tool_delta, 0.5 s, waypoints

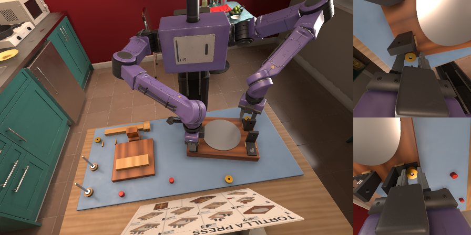R 13 635 389, 0 100 0, -18 0 -98, 27. L 271 635 517, 0 100 0, -84 0 54, 38. Base. Camera 709, -7 76 65, 100 9 0

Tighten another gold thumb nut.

R506498500500501580473 L499498501499500414500 B500500500
